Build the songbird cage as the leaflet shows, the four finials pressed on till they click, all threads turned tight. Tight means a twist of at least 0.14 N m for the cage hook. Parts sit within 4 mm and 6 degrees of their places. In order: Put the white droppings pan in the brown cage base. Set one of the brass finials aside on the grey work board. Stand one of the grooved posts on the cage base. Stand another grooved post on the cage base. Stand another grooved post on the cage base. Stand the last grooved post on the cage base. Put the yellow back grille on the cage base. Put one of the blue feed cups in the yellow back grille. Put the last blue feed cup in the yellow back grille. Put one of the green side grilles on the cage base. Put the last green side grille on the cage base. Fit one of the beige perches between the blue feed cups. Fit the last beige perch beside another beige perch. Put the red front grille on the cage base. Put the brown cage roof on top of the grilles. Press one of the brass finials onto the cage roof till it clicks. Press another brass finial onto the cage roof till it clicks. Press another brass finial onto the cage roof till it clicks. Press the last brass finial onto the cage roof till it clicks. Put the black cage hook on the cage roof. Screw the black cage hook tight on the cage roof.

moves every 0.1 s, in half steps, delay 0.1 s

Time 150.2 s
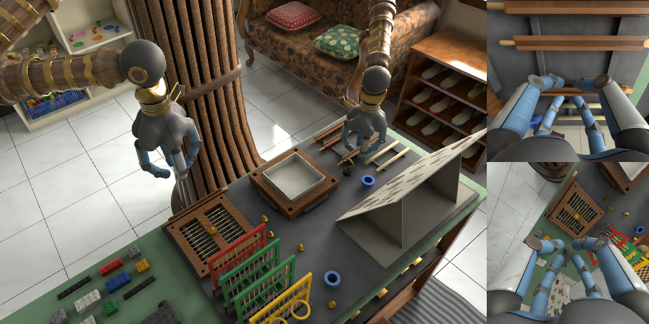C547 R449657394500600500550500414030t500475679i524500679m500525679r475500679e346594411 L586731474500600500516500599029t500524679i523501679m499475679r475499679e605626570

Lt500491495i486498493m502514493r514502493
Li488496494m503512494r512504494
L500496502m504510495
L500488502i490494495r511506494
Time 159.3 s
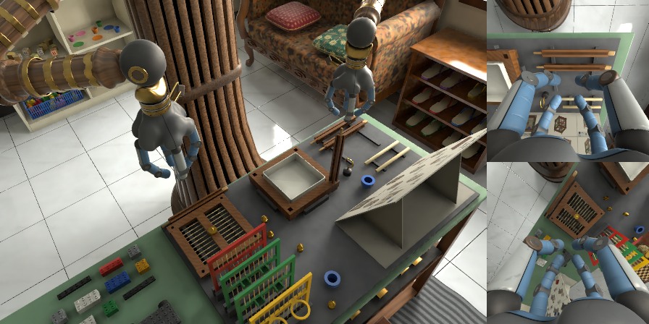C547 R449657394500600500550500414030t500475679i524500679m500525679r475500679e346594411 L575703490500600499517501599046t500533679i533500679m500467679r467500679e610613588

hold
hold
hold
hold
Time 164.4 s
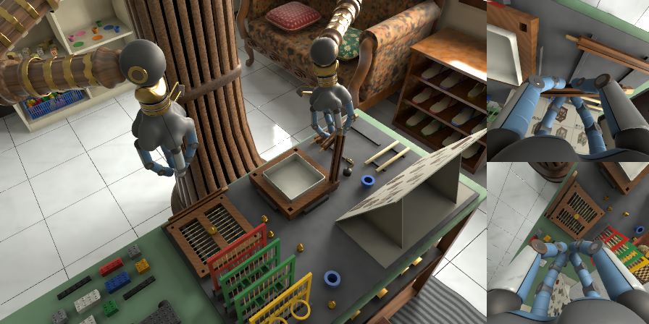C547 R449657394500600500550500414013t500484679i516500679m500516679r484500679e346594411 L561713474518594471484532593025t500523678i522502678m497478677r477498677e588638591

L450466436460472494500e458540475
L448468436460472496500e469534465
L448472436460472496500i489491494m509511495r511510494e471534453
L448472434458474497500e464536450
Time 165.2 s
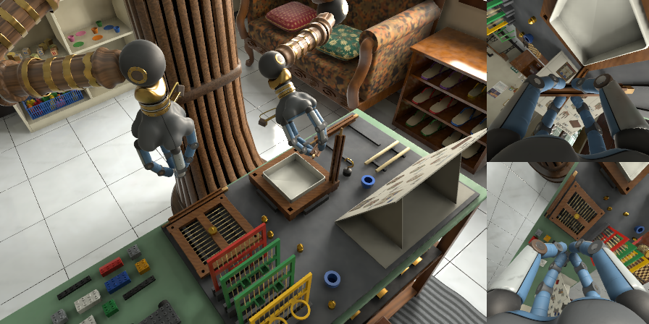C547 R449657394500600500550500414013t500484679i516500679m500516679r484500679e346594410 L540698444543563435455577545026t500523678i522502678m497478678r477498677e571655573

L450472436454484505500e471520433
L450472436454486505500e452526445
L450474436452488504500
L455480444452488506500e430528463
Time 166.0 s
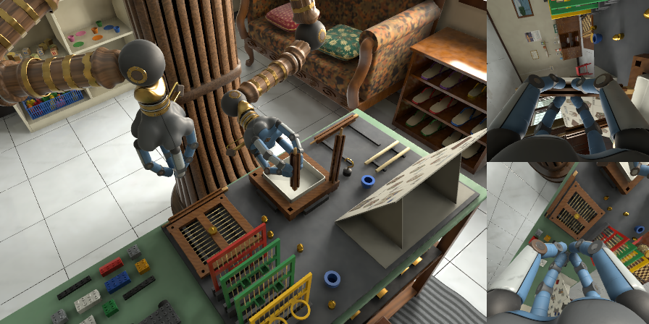C547 R449657394500600500550500414013t500484679i516500679m500516679r484500679e346594410 L520687416557514419444579475026t500523678i522502678m498478678r477498677e548665552

L491522494477500503500
L496518499487500501500
L500514502494500501500
hold
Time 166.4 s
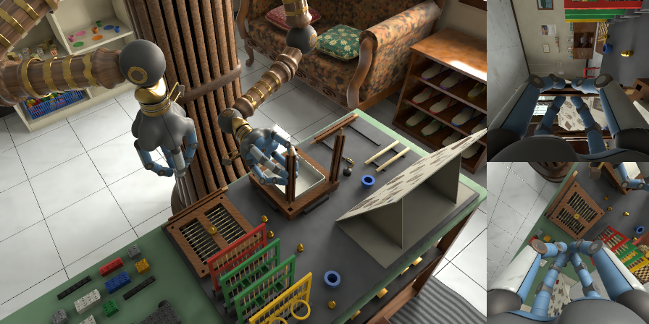C547 R449657394500600500550500414013t500484679i516500679m500516679r484500679e346594410 L518691414558501418442571460026t500523678i522502678m498478678r477498677e541667550

hold
hold
Lt499491496i488490494
hold
L502498502t499491496
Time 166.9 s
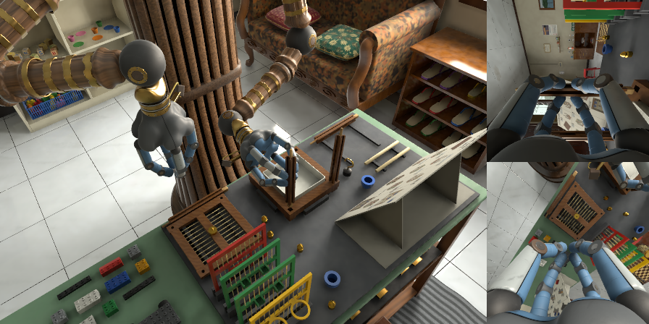C547 R449657394500600500550500414013t500484679i516500679m500516679r484500679e346594410 L518692414558500418442571459026t500523678i522502678m498478678r477498677e541667550

Lt499491495
Lt499491495
L501498504t499491495
Lt499491495
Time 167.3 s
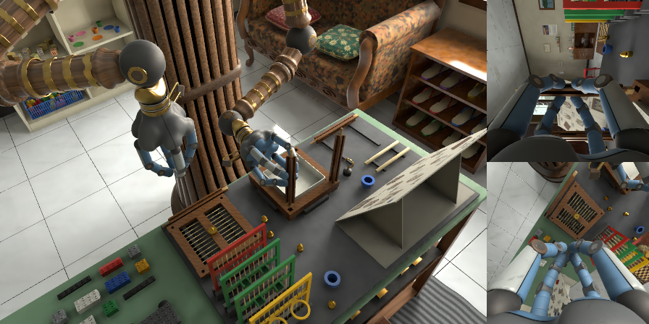C547 R449657394500600500550500414013t500484679i516500679m500516679r484500679e346594410 L518692414558500418442571459026t500523678i522502678m498478678r477498677e541667550

L502500502t499491495
L502502500t499491496
L502506500t499491496
L502508500t499491496
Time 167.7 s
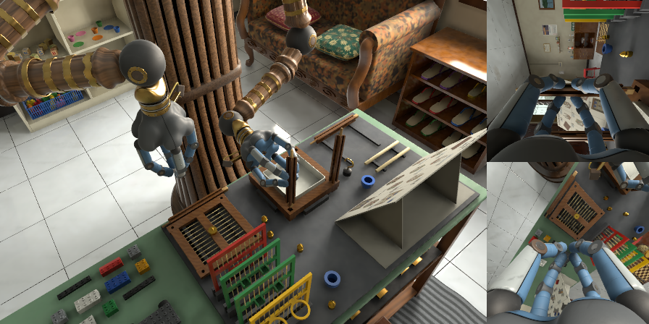C547 R449657394500600500550500414013t500484679i516500679m500516679r484500679e346594410 L518693413558500418442571459026t500523678i522502678m498478678r477498677e541667550

L502508500498500502500t498491495
Lt498491495
Lt498491495
Lt498491495
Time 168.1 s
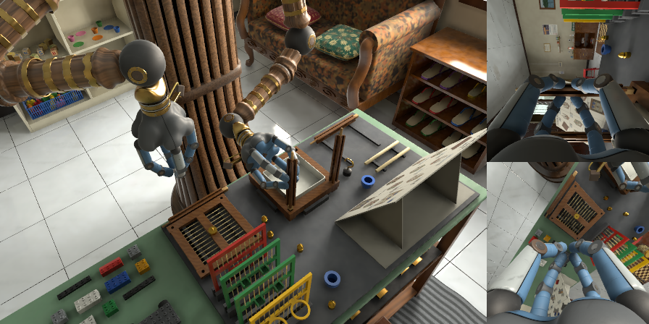C547 R449657394500600500550500414013t500484679i516500679m500516679r484500679e346594410 L518694413558500418442570458026t500523678i522502678m498478678r477498677e540667550

Lt498491495
Lt498491495
L502500502t498491496
L502504502t498491496
L501510504t498491496
L501512504t498491495
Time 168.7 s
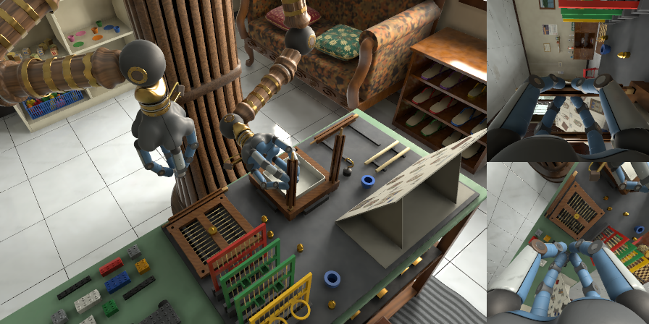C547 R449657394500600500550500414013t500484679i516500679m500516679r484500679e346594410 L519695413558500418442570458026t500523678i522502678m498478678r477498677e540667550

L502516502t498491495
L502518502t498491495
L500516502t498491495
L500512502t498491496
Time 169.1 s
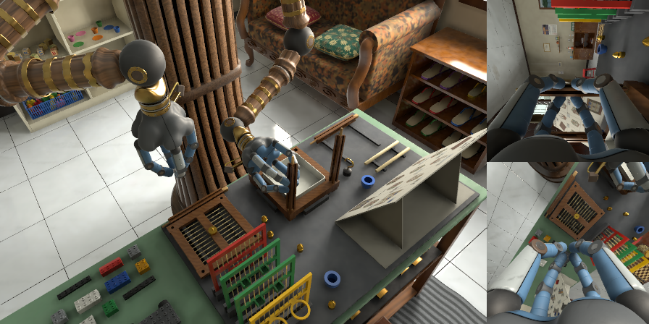C547 R449657394500600500550500414013t500484679i516500679m500516679r484500679e346594410 L519699413558500418442570458026t500523678i522501678m498478678r477498677e539667549

Lt498491496
L501500504t498491496i488491493
Lt498491496m510512494
Lt498491495
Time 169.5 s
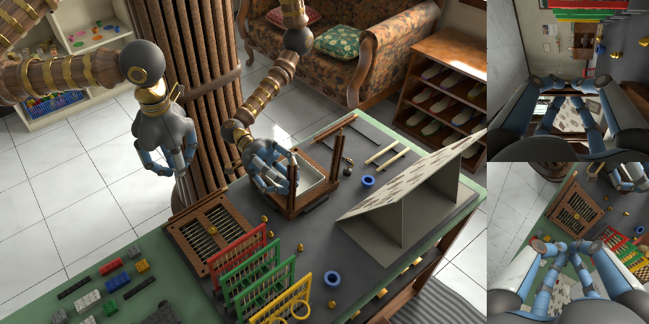C547 R449657394500600500550500414013t500484679i516500679m500516679r484500679e346594410 L519700413558500418442570458026t500523678i522501678m498478678r477498677e538668549

Lt499493497i491496496m507509496r509507496
Lt500498499i497498499m503503499r503503499
Lt500501500i501500500m500499500r499500500
Lt500501500m500499500r499500500
Lt500502500i502499500m501498500r498501500
Lt500502500i502499500m501498500r497501500
Lt500506500i507499500m501494500r494502500
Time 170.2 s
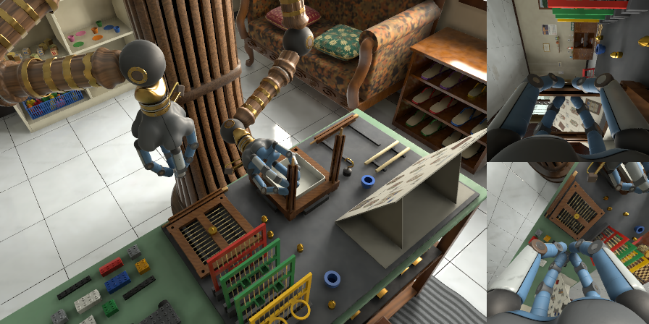C547 R449657394500600500550500414013t500484679i516500679m500516679r484500679e346594410 L519700413558500418442570458031t500526678i525502678m497475679r475497678e538668549

Lt500508500i509499500m502491500r492502500
Lt500506500i507499500m502493500r494502501
Lr497501501
Li501499501
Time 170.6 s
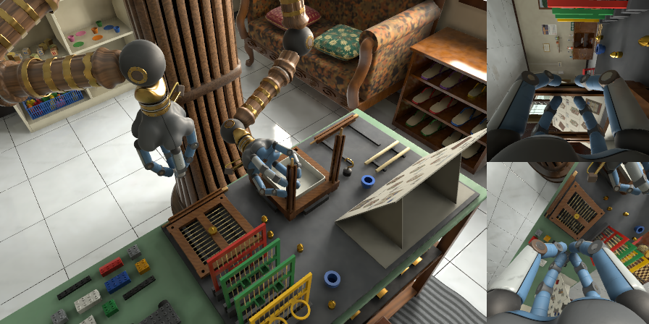C547 R449657394500600500550500414013t500484679i516500679m500516679r484500679e346594410 L519700413558500418442570458046t500533678i532501678m499467678r468499678e538668549

L499498506
L496498509
L492498519
L490498531504500501500
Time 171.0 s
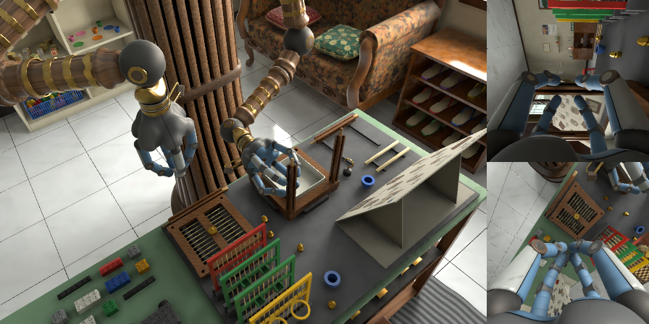C547 R449657394500600500550500414013t500484679i516500679m500516679r484500679e346594410 L518700414558500418442570459047t500533678i533500679m500467678r467500679e539667549

L496496546509500506500e536492516
L503494562514500511500
L519492577523500517500
L531492588530498523500e597466522
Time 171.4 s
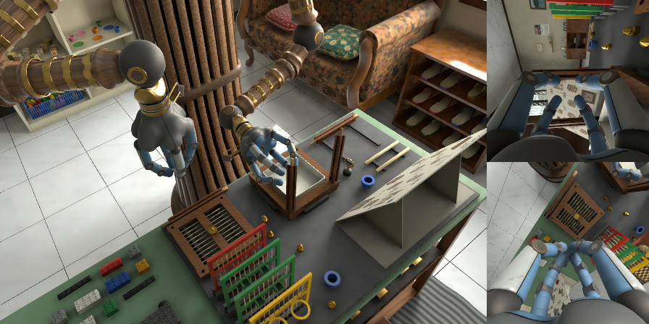C547 R449657394500600500550500414013t500484679i516500679m500516679r484500679e346594410 L518700428556514419436569467047t500533678i533500679m500467678r467500679e553664554

L540492590536498524500e604458520
L547492587538498524500e602450519
L553494587539498527500e608438512
L557494588541498529500e607430514
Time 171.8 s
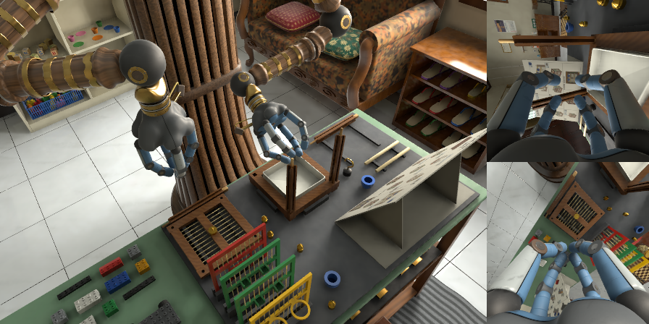C547 R449657394500600500550500414013t500484679i516500679m500516679r484500679e346594410 L527700445552542425424563484047t500533678i533500679m500467678r467500679e571656557

L561494588543498529500e595430536
L566496587543498529500e580430559
L568498588543498529500e569428570
L568498586543498529500e565422571
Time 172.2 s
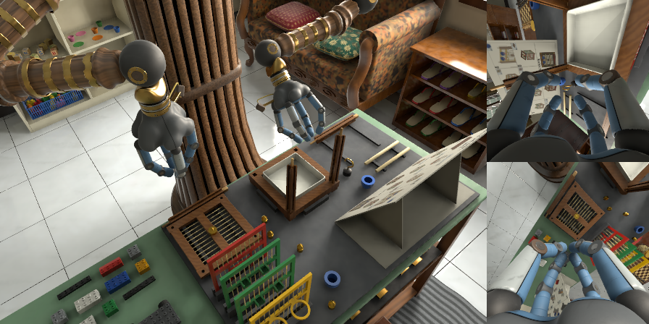C547 R449657394500600500550500414013t500484679i516500679m500516679r484500679e346594411 L540700465539573444412548501047t500533678i533500679m500467678r467500679e593640565

L568500586545500530500e560416566
L568500584544500532500e557412561
L569502582543498531500e551410551
L567502579541498529500e545410540
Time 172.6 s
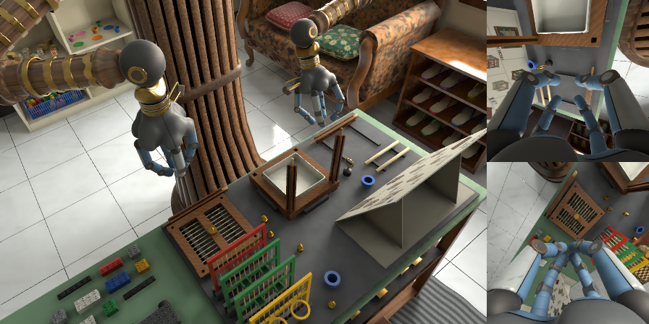C547 R449657394500600500550500414013t500484679i516500679m500516679r484500679e346594411 L554702484520594472404524513047t500533678i533500679m500467678r467500679e606621580

L559502570535500526500
L548502555530500523500
L535500538521500515500
L522498523512500509500
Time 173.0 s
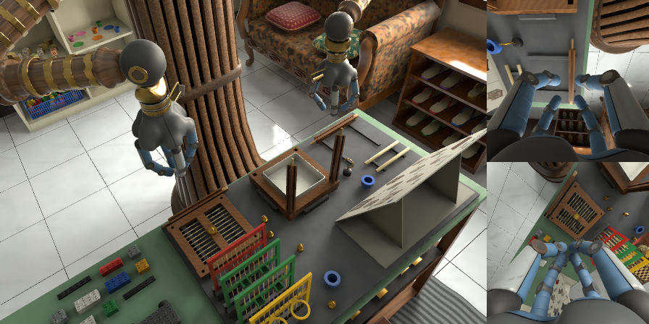C547 R449657395500600500550500414013t500484679i516500679m500516679r484500679e346594411 L565703499503600496402503517047t500533678i533500679m500467678r467500679e614604588

L510498512
hold
L500500502502500500500
hold
